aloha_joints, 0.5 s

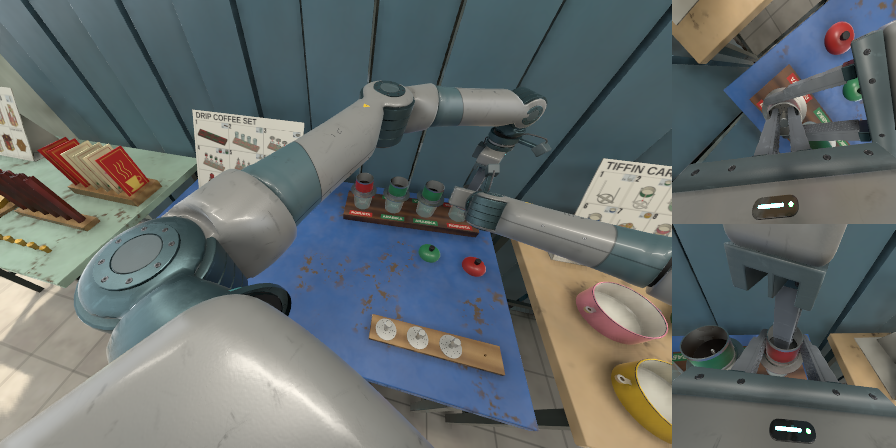R joints 87 7 -107 88 22 -60 93, 790 127 124, 82 27 -50, 31 -95 0, 58. L joints 93 13 -98 51 97 -86 -50, 787 126 126, 0 0 -100, -100 -4 0, 15. Torso joints 674. Base. Head 44 49. Camera 112 55 597, 47 46 -75, 70 -72 0
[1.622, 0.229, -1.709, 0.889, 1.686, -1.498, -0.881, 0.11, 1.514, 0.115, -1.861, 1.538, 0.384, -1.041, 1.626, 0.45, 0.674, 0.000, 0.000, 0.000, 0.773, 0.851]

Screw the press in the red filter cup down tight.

[1.563, 0.223, -1.694, 0.871, 1.645, -1.468, -2.017, 0.00, 1.510, 0.110, -1.863, 1.518, 0.389, -1.024, 1.619, 0.38, 0.675, 0.000, 0.000, 0.000, 0.772, 0.851]
